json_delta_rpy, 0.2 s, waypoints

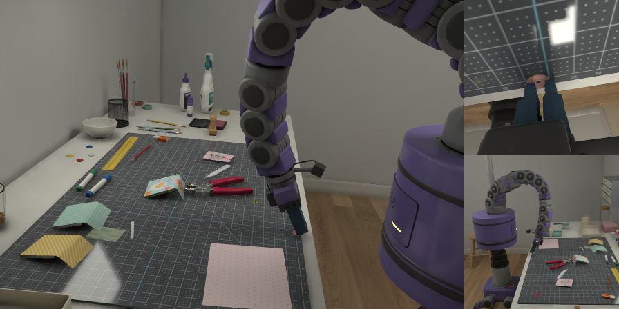R 320 -145 23, -44 0 -90, 1 -100 0, 9. Base. Camera 436 741 524, 6 -93 -35, -99 -9 7

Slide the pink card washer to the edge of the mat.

{"arm": {"position": {"x": -4.1, "y": -0.6, "z": -2.2}, "rotation": {"roll": -0.1, "pitch": -0.2, "yaw": -0.8}}, "base": {"forward": -0.1, "left": 0.0, "turn_left": 0.0}}
